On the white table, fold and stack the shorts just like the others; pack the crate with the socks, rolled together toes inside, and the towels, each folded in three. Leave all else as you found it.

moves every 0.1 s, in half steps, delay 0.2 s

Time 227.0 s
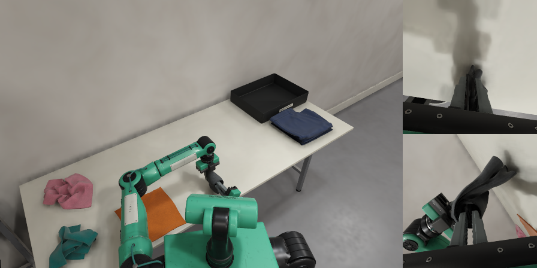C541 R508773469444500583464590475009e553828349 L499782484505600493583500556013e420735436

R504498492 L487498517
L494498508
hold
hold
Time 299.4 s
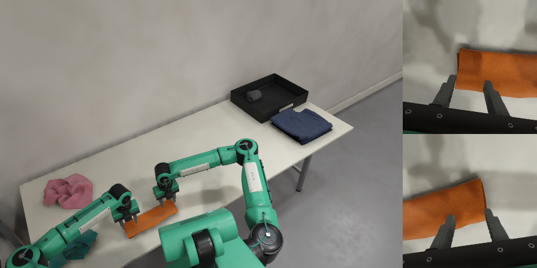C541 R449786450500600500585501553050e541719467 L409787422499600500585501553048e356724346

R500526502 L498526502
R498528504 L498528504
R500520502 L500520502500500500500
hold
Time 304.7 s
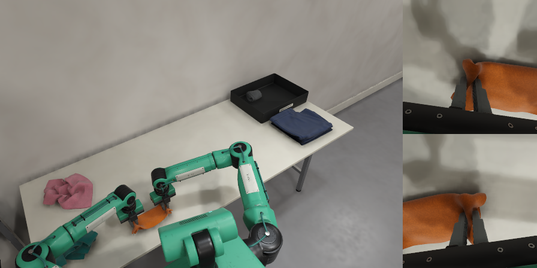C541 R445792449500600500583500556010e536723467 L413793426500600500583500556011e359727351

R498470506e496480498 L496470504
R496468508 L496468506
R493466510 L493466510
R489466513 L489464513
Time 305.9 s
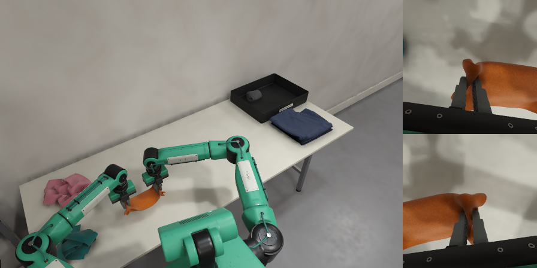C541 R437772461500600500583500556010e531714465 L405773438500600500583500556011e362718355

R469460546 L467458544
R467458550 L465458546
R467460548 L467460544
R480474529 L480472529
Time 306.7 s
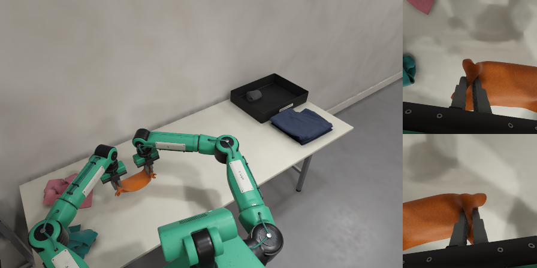C541 R427759476500600500583500556010e519709462 L394761453500600500583500556011e370713363

hold
B501497500
B502493500
B502489500
B503485500
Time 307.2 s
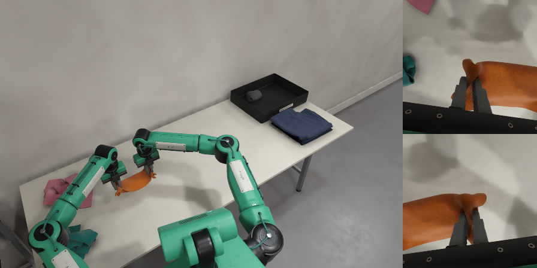C541 R427759477500600500583500556010e520709463 L395761454500600500583500556011e371713364

B505480500
B506475500
B506472500
B507468500
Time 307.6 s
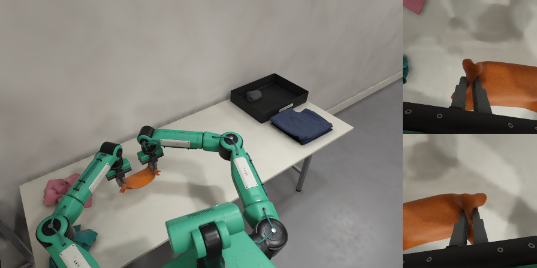C541 R433759483500600500583500556010e526709469 L400761460500600500583500556011e376713370

B509464500
B510459500
B510456500
R504498500 B511453500
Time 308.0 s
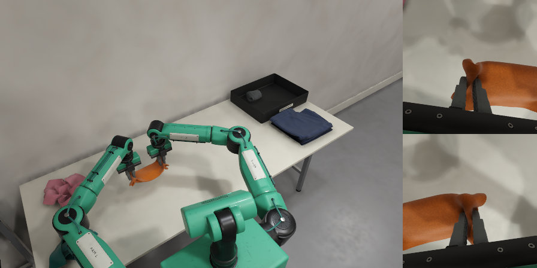C541 R441759492500600500583500556010e533709477 L409761469500600500583500556011e384713378

B512449500
B513445500
B513443500
B514440500
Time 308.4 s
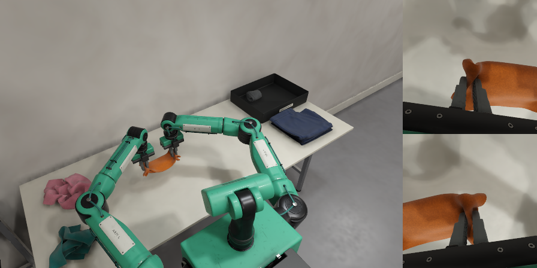C541 R457759510500600500583500556010e551709496 L425761487500600500583500556011e401713397

B514437500
B515435500
B515433500
B516430500
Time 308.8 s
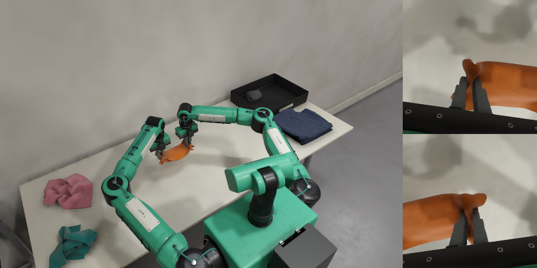C541 R476759530500600500583500556010e569709515 L444761507500600500583500556011e419713417

B517428500
B517427500
B517426500
B517425500
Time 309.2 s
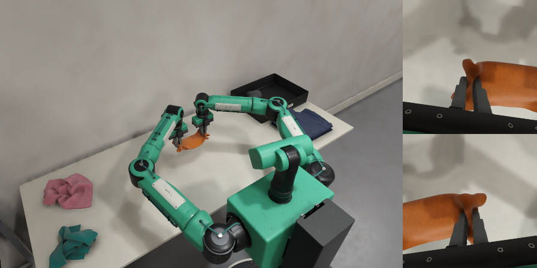C541 R496759553500600500583500556010e589709538 L464761529500600500583500556011e440713439

B518424500
B518424500
B518423500
B517424500
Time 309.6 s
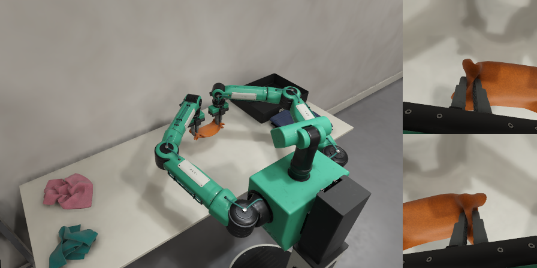C541 R516759573500600500583500556010e606709556 L484761550500600500583500556011e456713457

B517424499
B518424500
B518424500
B517425500
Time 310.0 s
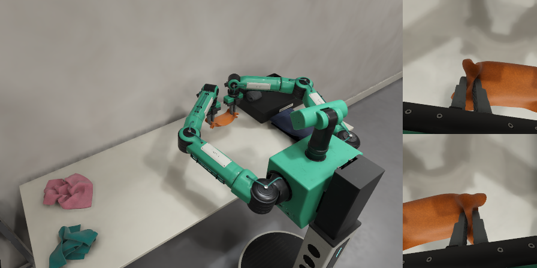C541 R541759601500600500583500556010e634709586 L509761577500600500583500556011e484713488

B517427500
B517429500
B516430500
B515432500
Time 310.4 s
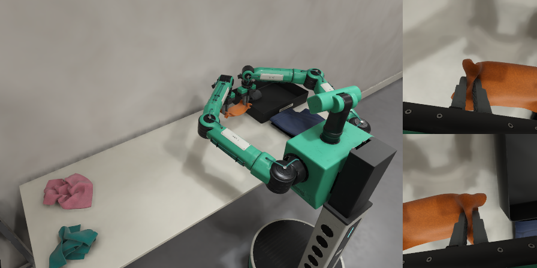C541 R562759624500600500583500556010e655709610 L530761601500600500583500556011e505713511

B515434500
B515437500
B514439500
B514441500
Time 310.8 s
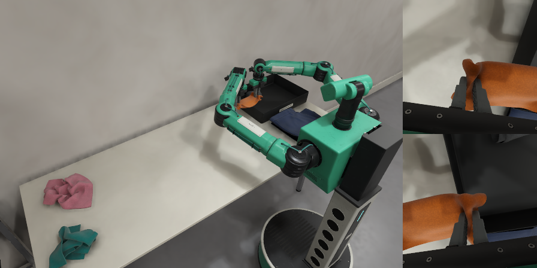C541 R582759645500600500583500556010e674709631 L550761622500600500583500556011e525713532

B513445500
B512448500
B511451500
B510455500
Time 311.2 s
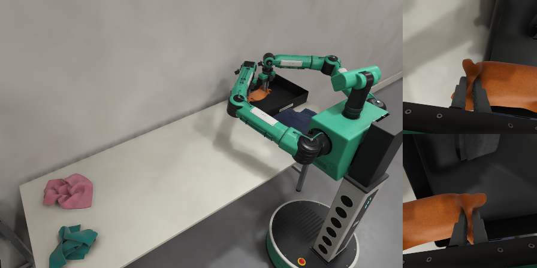C541 R598760663500600500583500556010e691709648 L566761640500600500583500556011e541713550

B510459500
B509463500
B508466500
B506470500
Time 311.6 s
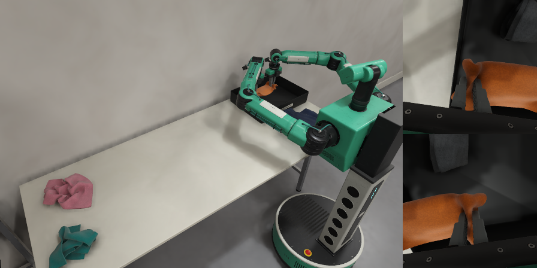C541 R610759676500600500583500556010e703709662 L578761653500600500583500556011e553713563

B506474500
B505479500
B504483500
B503487500
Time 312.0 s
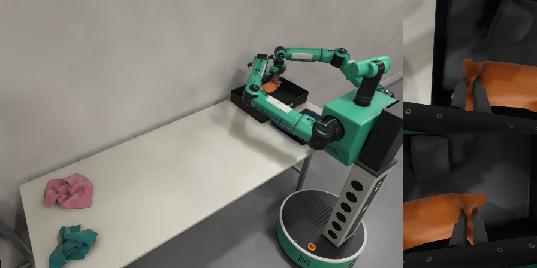C541 R618759685500600500583500556010e711709670 L586761662500600500583500556011e561713572

B502492500
hold
hold
hold
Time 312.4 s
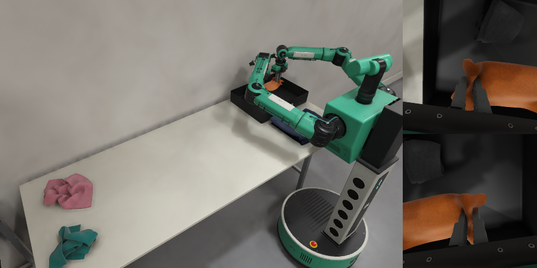C541 R621760688500600500583500556010e713709673 L588761665500600500583500556011e564713574

hold
hold
R508516504 L508516504
R513534511 L513534511
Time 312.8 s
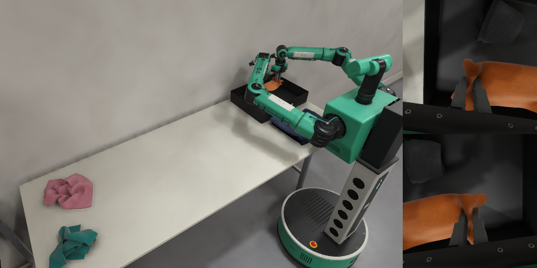C541 R620759687500600500583500556010e713709673 L588761664500600500583500556011e564713574

R517544515 L515544513
R515542513 L513542515
R513540511 L513540511
R513538509 L511538509
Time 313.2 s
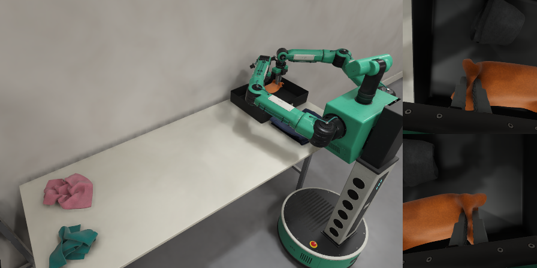C541 R622767690500600500583500556010e715712674 L590768667500600500583500556011e565716576

R512538507 L510538507
R510536507 L508536506
R508534506 L506534504e511514513
R504534504 L504534502
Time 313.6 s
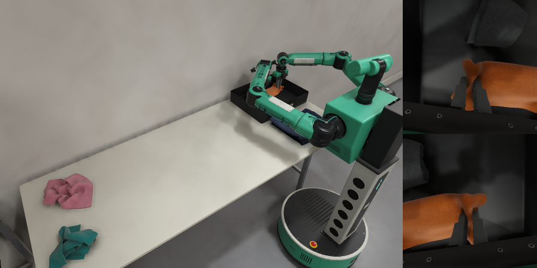C541 R625776692500600500583500556010e717718675 L593777669500600500583500556011e567722579

R502532500 L500532500
R500532498 L498532498
R500530498 L498530498
R500528500 L500530498
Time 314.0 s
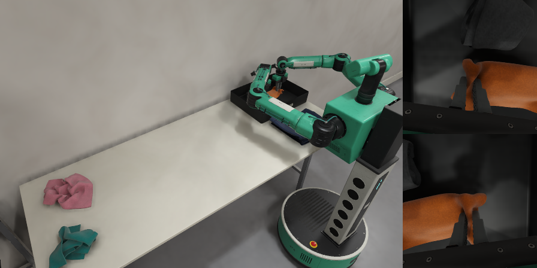C541 R625783693500600500583500556010e717722676 L593785670500600500583500556011e568725580

R502528500 L500528498
R502528498 L500526498
R500526498 L500526498
R500524498 L500526498
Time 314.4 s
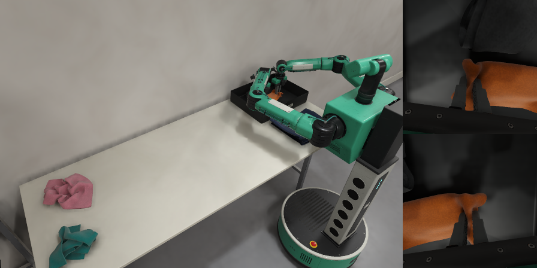C541 R625790694500600500583500556010e717725676 L593791670500600500583500556011e568729581

R500524498 L498524498500500502500
R502522498 L498522498
R502514498 L500512496
hold
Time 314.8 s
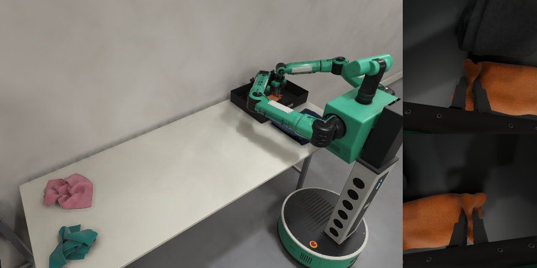C541 R625795694500600500583500556010e716728676 L593796671500600500583500556011e568732581

hold
L500504498
R502504498500500500510 L500504498500500500510
hold
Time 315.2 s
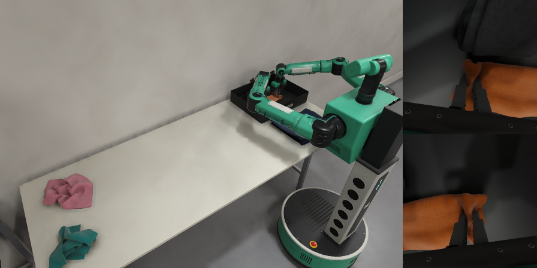C541 R625795694500600500583500556010e717728676 L593796670500600500583500556011e568732581

R500502498500500500497 L500500498
R502500498 L498498496498500500497
R506500500500500500506 L496498494498500500504
R508500503 L494500494500500500500
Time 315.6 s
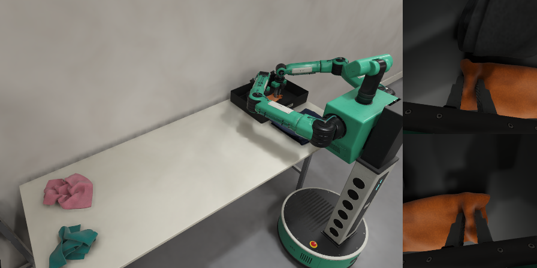C541 R625795694500600500583500556018e717728676 L593797670500600500583500556019e568732581

R508502503500500500507 L494500494502500500506
R508502501 L494500494500500500500
R508502501500500500506 L494498494500500500505e502496504
R508500503 L494498494
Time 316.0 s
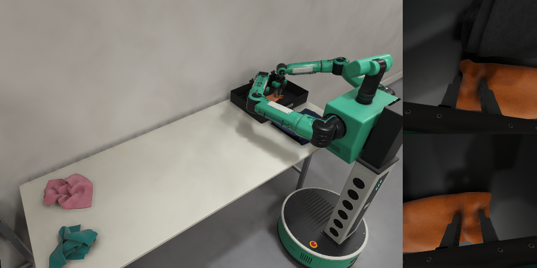C541 R626796695500600500583500556030e718728676 L592797669500600500583500556032e567732580

R508500503500500498507 L494498494500500500506
R508502503 L494502494
R506500502500500500506 L494500494500500500506
R508500503 L494500494
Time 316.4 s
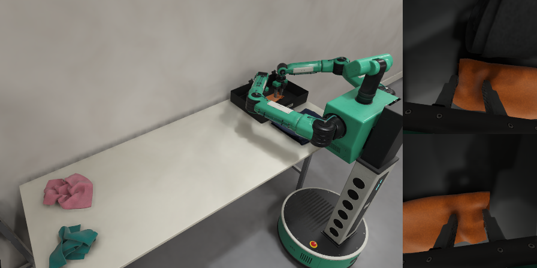C541 R628795695500600500583500556043e719728676 L590797669500600500583500556043e566731579

R508500501500500500506 L494498494500500500506
R508500503 L494498494
R506500502 L494500494
R506500500 L496500496
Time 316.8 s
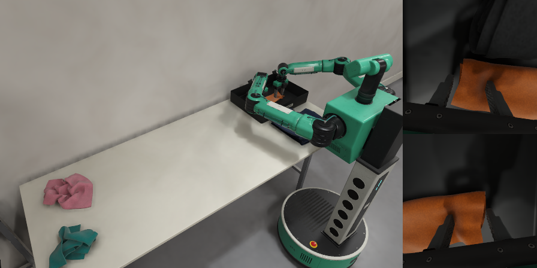C541 R629796696500600500583500556055e720728676 L589797668500600500583500556055e565731578

L498498498
R502494500 L500492498
R502486500 L500484498
R502474498 L500474498
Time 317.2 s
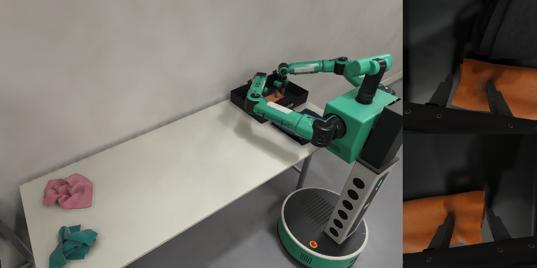C541 R630796697500600500583500556056e721728677 L588797667501600500583499556055e565732577

R500464498 L502464498
R500456498 L502458496
R500456496 L500456496
R500456496 L500456498
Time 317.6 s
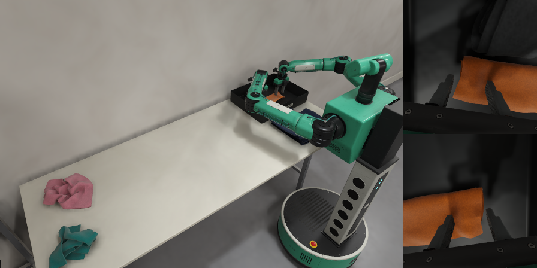C541 R630789697500600500583500556055e721725677 L589790667500600500583500556055e565728577

R500456496 L502456498e506474504
R502454496e494476498 L504454496
R504450494 L504450494
R504446494 L504448492
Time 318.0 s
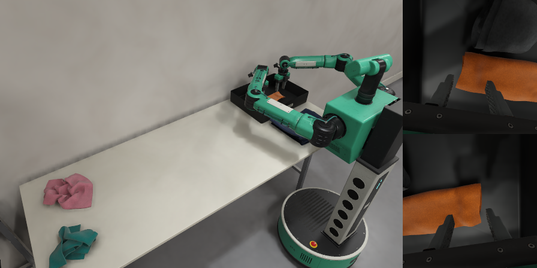C541 R630780696500600500583500556055e722720676 L589781667500600500583500556055e565723577

R504446492 L505448490
R504442492 L505442490
R505444490 L505444490
R503462492 L504464492
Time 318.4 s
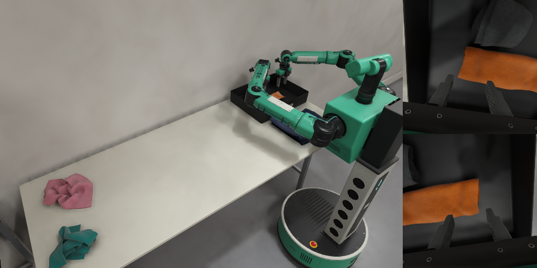C541 R631769695500600500583500556055e723714676 L589770666500600500583500556055e564718576

hold
L500498498
hold
hold
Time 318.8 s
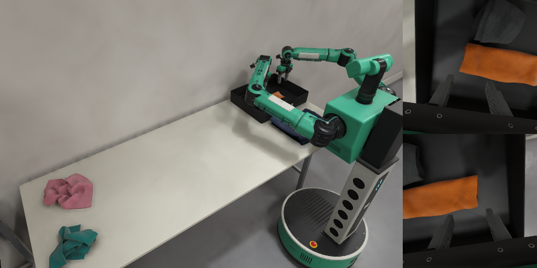C541 R631764695500600500583500556055e723712676 L590766665500600500583500556055e564716576

B500503500
B500508500
B499515500
B498521500
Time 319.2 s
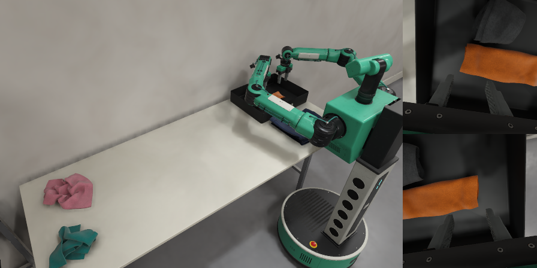C541 R630765694500600500583500556055e722712675 L589766665500600500583500556055e563716575

B498527500
B498533500
B498539500
B498544500
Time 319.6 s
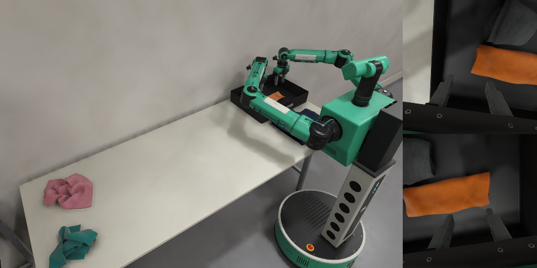C541 R622764687500600500583500556055e714712668 L580766658500600500583500556055e554716568

B497548500
B497554500
B496558500
B496562500
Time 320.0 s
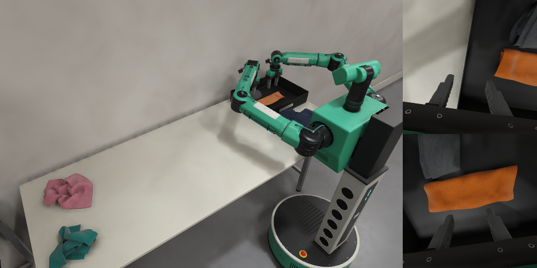C541 R606765675500600500583500556055e698713656 L565766646500600500583500556055e539716556

B496565500
B496569499
B496571500
B496573500
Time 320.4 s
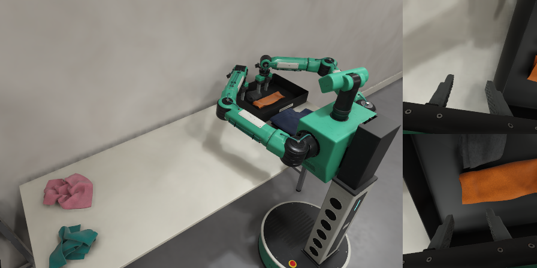C541 R587765661500600500583500556055e682712644 L546766631500600500583500556055e523716544

B496575500
B495576500
B495577500
B495576500
